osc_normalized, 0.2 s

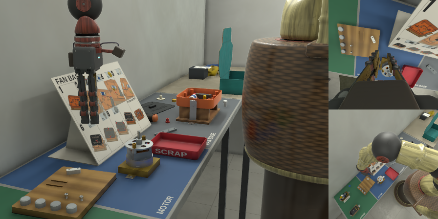R 505 365 165, 0 0 -100, 44 -90 0, 25. Base. Camera -88 995 414, 49 -83 -27, -86 -51 0

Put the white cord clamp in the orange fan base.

[0.055, 0.182, -0.164, 0.003, 0.000, 0.197, 0.62, 0.000, 0.000, 0.000]
